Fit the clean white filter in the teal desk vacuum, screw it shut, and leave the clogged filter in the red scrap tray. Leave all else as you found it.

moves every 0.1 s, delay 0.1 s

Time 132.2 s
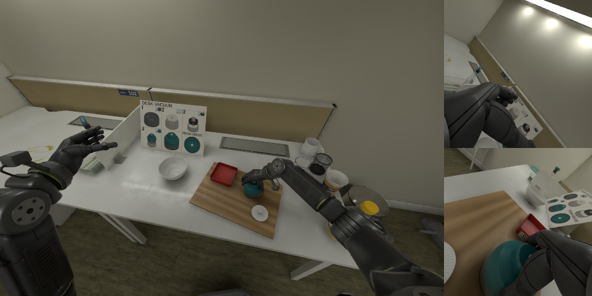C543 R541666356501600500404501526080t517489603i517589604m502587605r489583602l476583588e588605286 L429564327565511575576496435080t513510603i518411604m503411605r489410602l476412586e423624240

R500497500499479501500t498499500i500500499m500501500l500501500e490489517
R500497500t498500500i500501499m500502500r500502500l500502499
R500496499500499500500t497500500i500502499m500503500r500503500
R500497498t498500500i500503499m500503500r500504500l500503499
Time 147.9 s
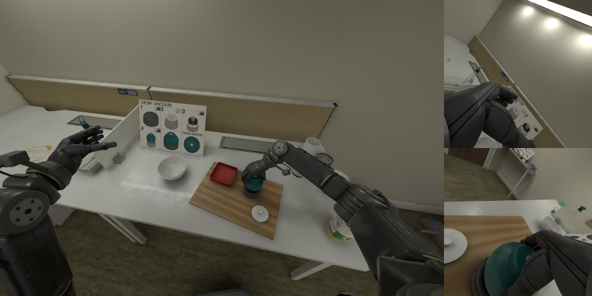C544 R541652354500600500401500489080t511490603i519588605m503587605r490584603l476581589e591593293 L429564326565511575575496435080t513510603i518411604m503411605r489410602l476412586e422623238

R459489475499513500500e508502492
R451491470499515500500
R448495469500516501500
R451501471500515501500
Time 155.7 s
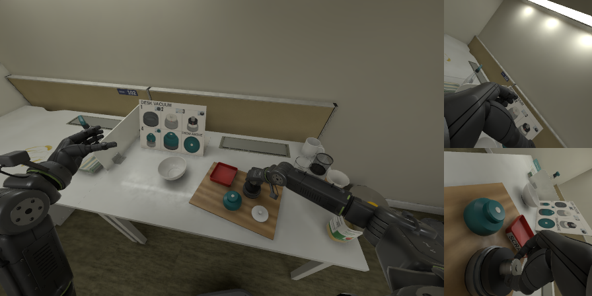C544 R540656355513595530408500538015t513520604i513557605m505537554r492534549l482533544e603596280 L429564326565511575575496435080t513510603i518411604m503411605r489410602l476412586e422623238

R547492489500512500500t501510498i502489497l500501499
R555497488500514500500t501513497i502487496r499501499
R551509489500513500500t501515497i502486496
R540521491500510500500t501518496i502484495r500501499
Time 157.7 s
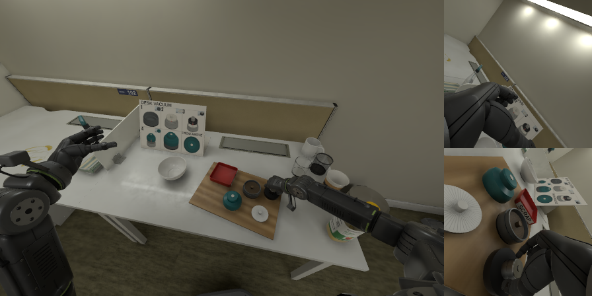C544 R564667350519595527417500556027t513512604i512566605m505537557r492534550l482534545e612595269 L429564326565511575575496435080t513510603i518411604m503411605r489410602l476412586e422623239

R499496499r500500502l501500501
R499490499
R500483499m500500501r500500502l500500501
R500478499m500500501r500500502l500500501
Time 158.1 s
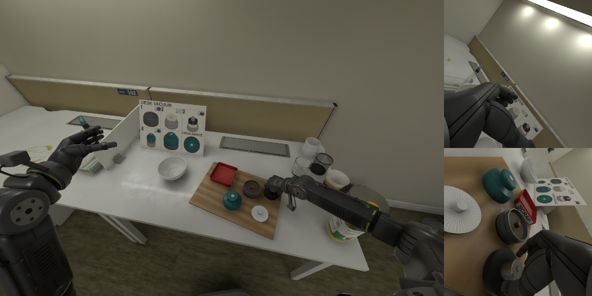C544 R564666350519595527417500556029t513511604i512567605m505537562r492534553l482533547e612594269 L429564326565511575575496435080t513510603i518411604m503411605r489410602l476412586e422623239

R492477501500498500500t500505500i501495500r500500502l500500502
R478480504500495500500
R461486507500490500500t500505500i500495500
R447493509500487500500t500504500i500496500
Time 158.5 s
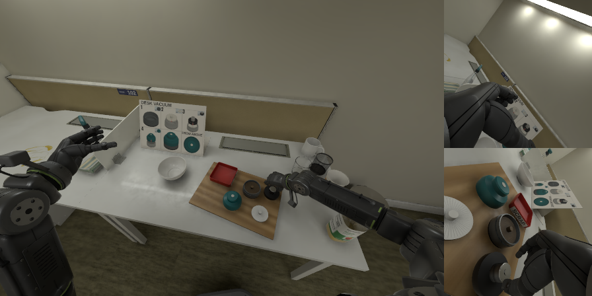C544 R561659351518595527416500555024t513514604i513564605m505537562r492534555l482533549e613592270 L429564326565511575575496435080t513510603i518411604m503411605r489410602l476412586e422623239

R445498509500486500500t500504500
R452501508500488500500t500502500i500497500e474509525
R466501505500491500500t500508498i501491498m500500498r500500499l501500499e481505518
R481500502t500501500i500498500m500499500r500500501l500500501
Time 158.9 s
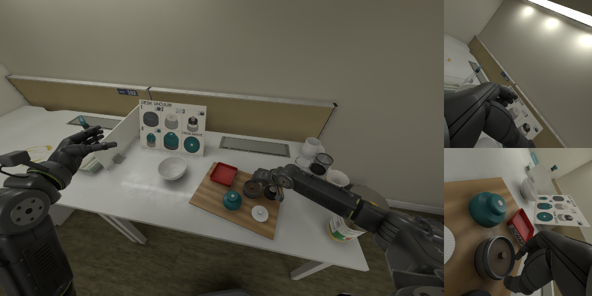C544 R543658354514595529409501541017t513518604i513560605m505537562r492534555l482533549e604596279 L429564326565511575576496435080t513510603i518411604m503411605r489410602l476412586e423623238

Rt500508499i500493499m500500499r500500499l500500499
Rt499497501i499504501m500500501r500500501l500500501
hold
Rt500496501
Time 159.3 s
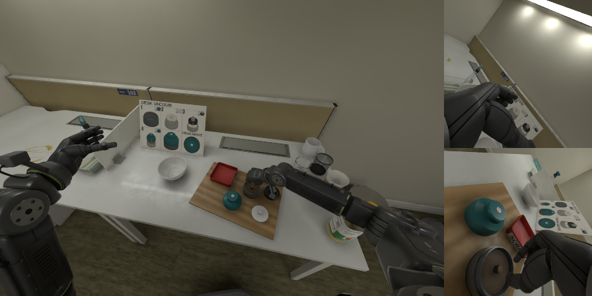C544 R540658355513595530408501538012t513522604i513556605m505536562r492534555l482533550e603596280 L429564326565511575575496435080t513510603i518411604m503411605r489410602l476412586e422623238

R500501499
R500506499
R500513499
R500518499
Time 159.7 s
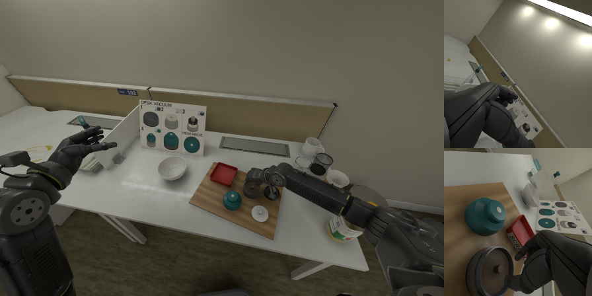C544 R540659355513595530408501538016t513519605i513559605m505536562r492534556l482533550e603597280 L429564326565511575575496435080t513510603i518411604m503411605r489410602l476412586e422623238

R500519499t500504500i500497500
R501517499t500506500i500495500
R501514499t500506500i500495500
R500509499t500505500i500495500
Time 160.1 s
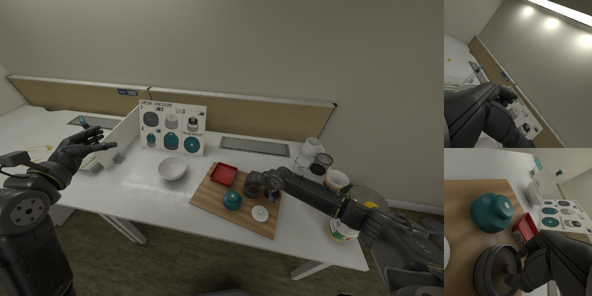C544 R540665355513595530408501538010t513523605i513556605m505536562r492534556l482533550e601599280 L429564326565511575575496435080t513510603i518411604m503411605r489410602l476412586e422623238

Rt500505500i501495500
Rt500505500i501494500
Rt500505500i501494500
Rt500503499i500497499
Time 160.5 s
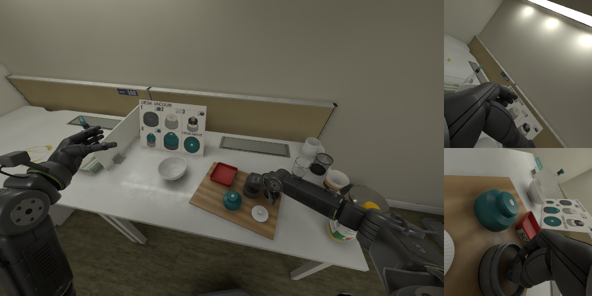C544 R540667355513595530408501538004t513527605i513551606m505536562r492534556l482533550e600600280 L429564326565511575575496435080t513510603i518411604m503411605r489410602l476412586e422623238

Rt501507497i501493497m500500499r500500499l500500499
Rt501512496i502489496m500500497r500500497l501500498
Rt501512496
R500498499t501512496i501489496m500500497l501500498
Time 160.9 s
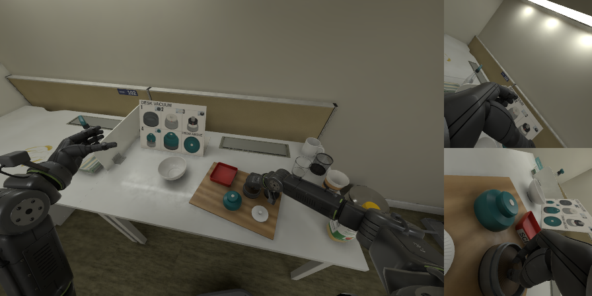C544 R540667355513595530408501538002t513528604i514550605m505537561r492534555l482533549e600600280 L429564326565511575575496435080t513510603i518411604m503411605r489410602l476412586e422623238

R499495499m500500497r500500498l500500498
R499491499r500500498
R499485499t501512496m500500497r500500498l500500498
R500479499r500500498
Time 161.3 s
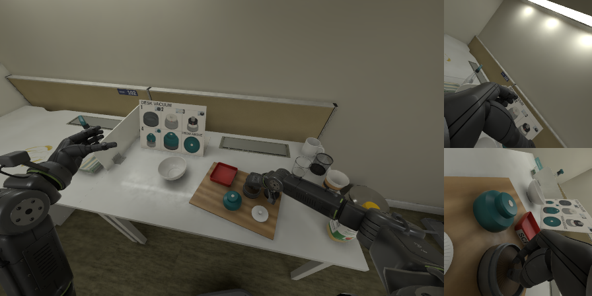C544 R540666355513595530408501538001t513529604i513550605m505537557r492534552l482533547e601599280 L429564326565511575575496435080t513510603i518411604m503411605r489410602l476412586e422623238

R500474499i502488496m500500497r500500498l500501498
R493477503500498500500
R481485512500496500500m500500498r500500498l500501498
R467494520500494500500
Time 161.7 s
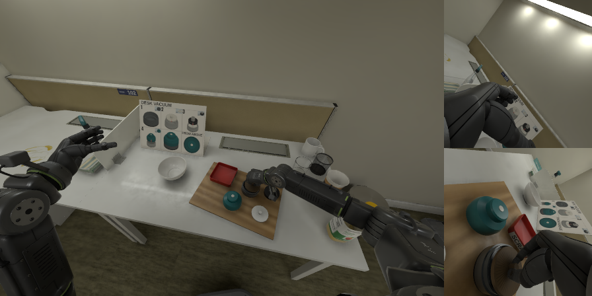C544 R540659355513595530408501538001t513529604i513550605m505537554r492534550l482534545e602597280 L429564326565511575575496435080t513510603i518411604m503411605r489410602l476412586e422623238

R458500527500493500500
R452502530500492500500m500501499r500501499l500501499
R450501531500491500500
R450501531501491500500
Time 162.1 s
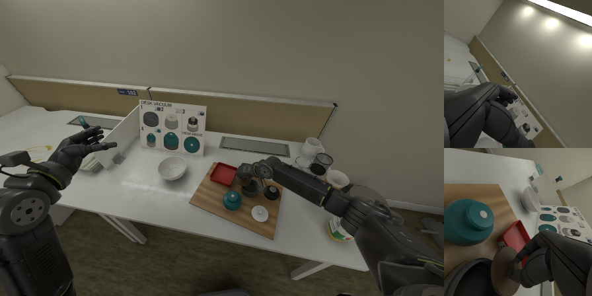C544 R526658364510595530405501530002t513529604i513550605m506537553r492534548l482535543e587599291 L429564326565511575576496435080t513510603i518411604m503411605r489410602l476412586e423623238

R452501530501491500500
R457501527501492500500r499501499
R465501521500494500500
R476500513500496500500
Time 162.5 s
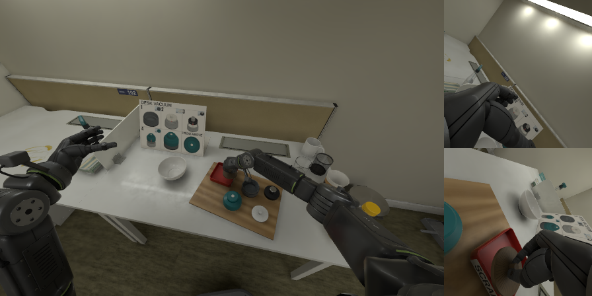C544 R512659373507595531402501521002t513529604i513550605m506538553r492535547l482535543e573598298 L429564326565511575576496435080t513510603i518411604m503411605r489410602l476412586e423623238

R488499506
hold
hold
hold
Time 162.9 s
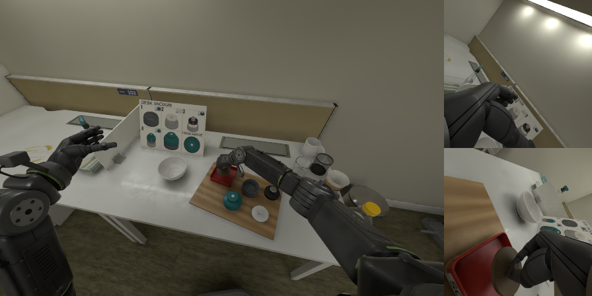C544 R506659377506595531402501518002t513529604i513550605m506538553r491536547l482535543e564597301 L429564326565511575575496435080t513510603i518411604m503411605r489410602l476412586e423623238

hold
R500509499
R500518499
R500525498
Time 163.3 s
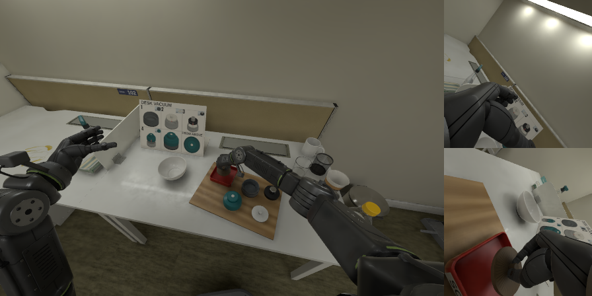C544 R506660377506595531402501518002t513529604i513550605m506538553r491536547l482535543e564597301 L429564326565511575575496435080t513510603i518411604m503411605r489410602l476412586e423623238

R500526498
R500522498501500500500
R501516498
R501509499501499500500
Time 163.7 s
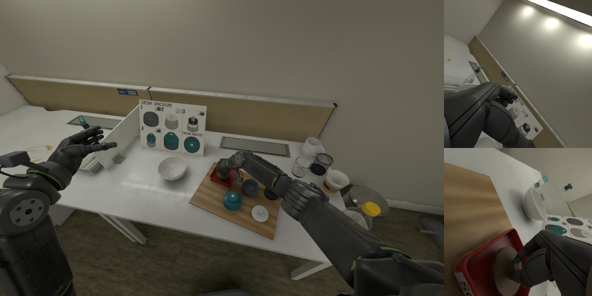C544 R506669377506595531402501518002t513529604i513550605m506538553r491536547l482535543e557599300 L429564326565511575576496435080t513510603i518411604m503411605r489410602l476412586e423623238

Rt501509497i501491497
Rt500503499i500497499
R501500498500501500500t500499500i500501500
Rt500499500i500502500
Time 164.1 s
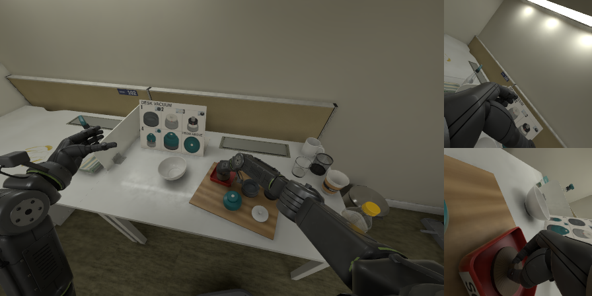C544 R506670377506594532401500517003t512528604i513550605m506538553r491536547l482535543e556599300 L429564326565511575575496435080t513510603i518411604m503411605r489410602l476412586e423623238

Rt500499500i500502500
Rt500498500i499503500
Rt500494500i499507500m500500501r500499501l500500501
R501500499t501491500i500511500m500500502r500498503
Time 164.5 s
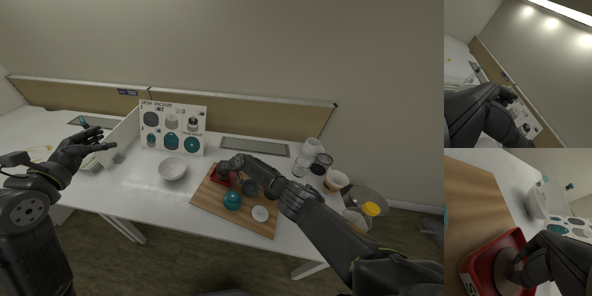C544 R506670377506595532402500518005t512527604i513551605m506538553r491536547l482535543e556599300 L429564326565511575575496435080t513510603i518411604m503411605r489410602l476412586e423623238

Rt501490500i500511500m500499506r500499505l501498504
Rt501492500i500509500m500500505l501498505
Rt501494500m500500505r500500502
R501494499t501499500i500502500m500500505r500500504l500499504
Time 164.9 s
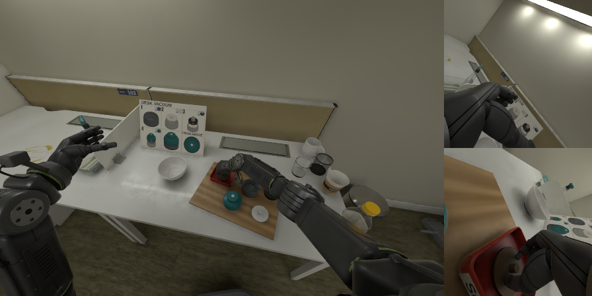C544 R506670377506595532402500518020t512517604i513562605m506537558r491534552l482533547e556599300 L429564326565511575575496435080t513510603i518411604m503411605r489410602l476412586e423623238

R501483499t500505500i500498500
R503470497t501512498i501492499m500499500r500500501l501500500
R506459492t500514497i501488498m500500497r500500498l501500498e540492502
R515461480499502500500t500498501i500501501m500500501r500500501l500500501
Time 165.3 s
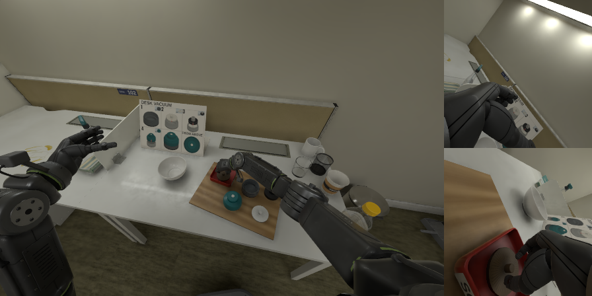C544 R506665377506594532402500518012t513523603i513559604m506537561r491534554l482533549e563598300 L429564326566511575575496435080t513510603i518411604m503411605r489410602l476412586e423623238

R526472465499504500500t500496501i500502501m500500502l500500501
R536486452499506501500t499492502i499504501
R541495446499507501500
R543499444498507501500t500498500
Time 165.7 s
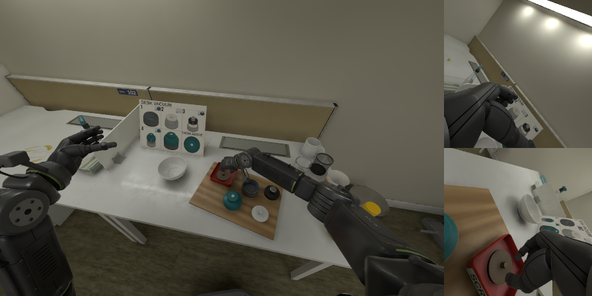C544 R512656368508595532402501521014t513521604i513559605m506537562r491534555l482533550e579598296 L429564326566511575575496434080t513510603i518411604m503411605r489410602l476412586e423623238

R542500444498507501500
R542501444498507501500
R542501444498507500500
R542501444498507500500
